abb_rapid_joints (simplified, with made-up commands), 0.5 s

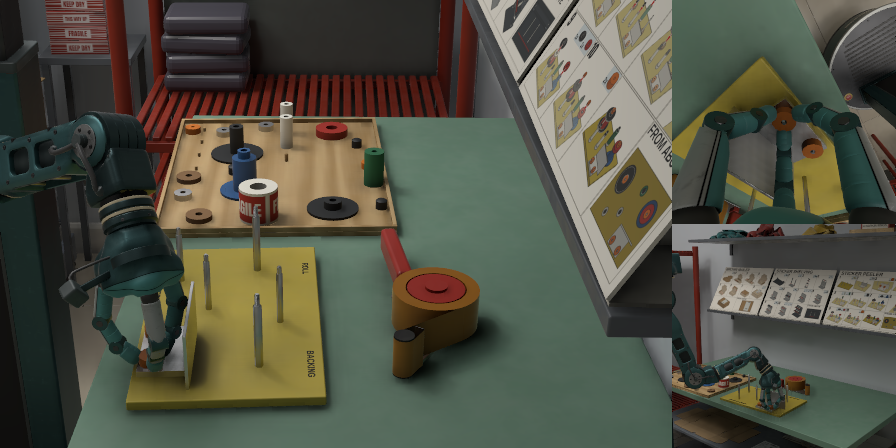R joints -62 14 99 -22 -77 -146, 319 368 37, 1 5 -100, -89 -45 -3, 21, tips 0 -18 151, 16 9 152, -17 10 152. Torso joints 685. Base. Camera 1299 613 688, -90 -3 -44, -4 100 1
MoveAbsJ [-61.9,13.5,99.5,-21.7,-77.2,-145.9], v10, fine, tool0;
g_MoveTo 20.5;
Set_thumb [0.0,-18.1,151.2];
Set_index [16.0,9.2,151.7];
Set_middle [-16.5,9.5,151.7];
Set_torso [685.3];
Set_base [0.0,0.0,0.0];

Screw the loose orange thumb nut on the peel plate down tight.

MoveAbsJ [-62.0,13.5,99.7,-22.0,-77.5,-145.1], v10, fine, tool0;
g_MoveTo 31.6;
Set_thumb [0.0,-25.5,151.3];
Set_index [22.1,12.9,151.8];
Set_middle [-22.5,12.7,151.8];
